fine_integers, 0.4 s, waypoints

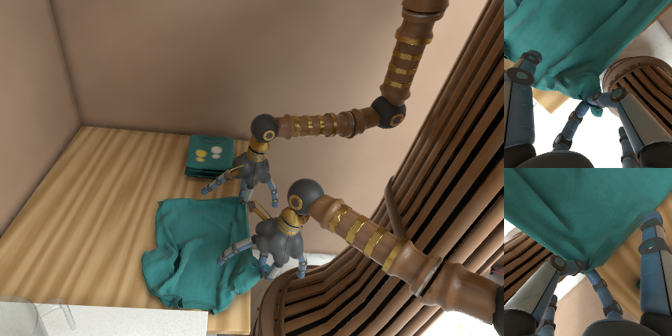R 440 -91 48, 13 5 -99, 14 -99 -3, 1, tips 0 -12 175, 129 0 171, 0 9 174, -116 0 177. L 350 171 61, 21 3 -98, 14 -99 0, 2, tips 0 12 175, 116 0 177, 0 -10 173, -115 0 177. Camera 410 694 827, 1 -77 -63, -99 -11 12
43985,-9066,4826,-30836,-2101,-2037,119,0,-1176,17543,12905,9,17109,11,903,17376,-11587,0,17688,34971,17075,6053,-31029,-2168,-3272,206,0,1157,17455,11594,-6,17675,-25,-1008,17315,-11536,8,17667

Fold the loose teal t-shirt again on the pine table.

43987,-9061,4826,-30840,-2103,-2001,58,0,-609,17169,12996,9,17003,11,73,16850,-11621,0,17670,34572,17035,6053,-31007,-2166,-3438,33,0,761,17160,11606,-6,17659,-17,-203,16810,-11544,8,17660
